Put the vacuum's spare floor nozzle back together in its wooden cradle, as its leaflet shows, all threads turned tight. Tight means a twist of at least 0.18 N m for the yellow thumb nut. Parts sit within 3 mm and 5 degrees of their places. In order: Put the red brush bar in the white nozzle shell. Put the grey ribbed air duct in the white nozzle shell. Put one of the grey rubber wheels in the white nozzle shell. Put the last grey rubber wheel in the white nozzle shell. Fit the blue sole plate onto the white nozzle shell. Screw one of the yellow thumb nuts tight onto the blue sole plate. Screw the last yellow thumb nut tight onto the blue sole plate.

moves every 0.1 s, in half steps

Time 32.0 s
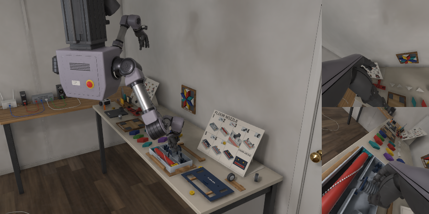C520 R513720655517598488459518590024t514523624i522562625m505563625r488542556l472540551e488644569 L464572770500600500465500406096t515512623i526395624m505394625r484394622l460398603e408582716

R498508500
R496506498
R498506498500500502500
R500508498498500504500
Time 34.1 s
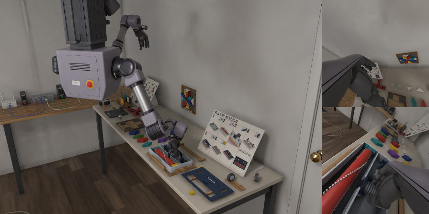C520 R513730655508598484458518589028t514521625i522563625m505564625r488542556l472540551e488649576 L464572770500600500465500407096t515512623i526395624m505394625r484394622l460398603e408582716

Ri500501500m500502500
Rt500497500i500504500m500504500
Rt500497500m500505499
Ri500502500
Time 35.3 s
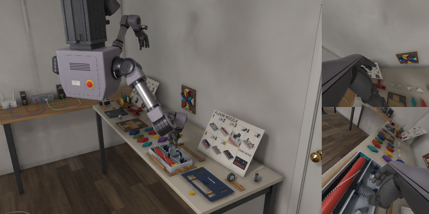C520 R513713655508598484458518589033t515522624i523570625m505570625r488541561l473537557e497639569 L464572770500600500465500407096t515512623i526395624m505394625r484394622l460398603e408582716

Rr500499505
R500496500t500501500
Rl500500501
hold
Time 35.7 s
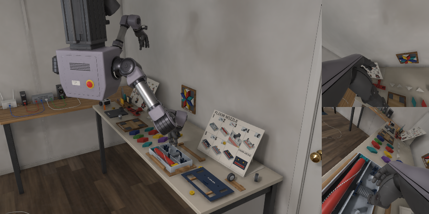C520 R513711655508598483458518589032t515523624i523570625m505570625r489540566l473538559e499637568 L464572770500600500465500406096t515512623i526395624m505394625r484394622l460398603e408582716

B500497498
B498486492
B496471485
B493457477
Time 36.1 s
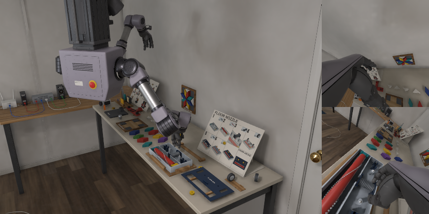C520 R521711648508598483461518590032t515523624i523570625m505570625r489540566l473538559e503637564 L475572764500600500462500408096t515512623i526395624m505394625r484394622l460398603e415582713

B491447472
B490442468
B490440467
B491443469
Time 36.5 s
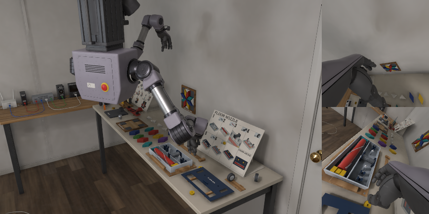C520 R544711624506598483469518593032t515523624i523570625m505570625r489540566l473538559e517637543 L509572744500600500453500412096t515512623i526395624m505394625r484394622l460398603e443582699

B492452474
B494464481
B497479488
hold
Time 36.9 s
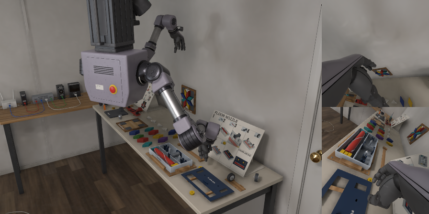C520 R556711610505598482474518595032t515523624i523570625m505570625r489540566l473538559e527637527 L527572731500600500449500414096t515512623i526395624m505394625r484394622l460398603e462582688

hold
hold
hold
hold
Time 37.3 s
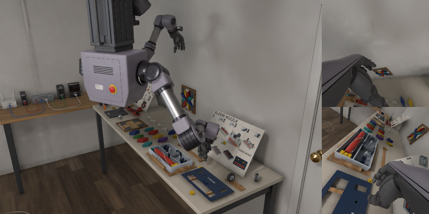C520 R555711611505598482474518595032t515523624i523570625m505570625r489540566l473538559e526637527 L526572732500600500449500414096t515512623i526395624m505394625r484394622l460398603e462582688

R517496494502516500500i500499500
R535492486502534500500t500502500i500498500
R554492478504552500500t501509498i500495499m500497499r500500499l500500499
R562494475506568499500t500501500i500499500m500500501r500500501l500500501
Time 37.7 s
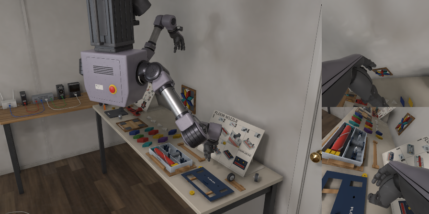C520 R563710608500599484501516599025t516528623i522567625m505569624r489540565l473538559e531631524 L526572732500600500449500414096t515512623i526395624m505394625r484394622l460398603e462582688

R570496473506574499500t500506499i500497499m500497499r500500499l500500499
R570496473506574499500t499496501i500502500m500500501r500500501l500500501
R570498473506574497500
R569500471504574496500m500501501
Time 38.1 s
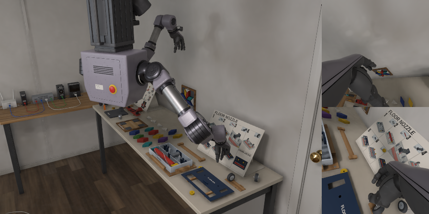C520 R577709602493599490551513585028t515526624i522568625m505568625r489540566l473538560e534625521 L526572732500600500449500414096t515512623i526395624m505394625r484394622l460398603e462582688

R571502470504576496500
R573500472503576494500
R573502470503576494500
R571502470501574494500
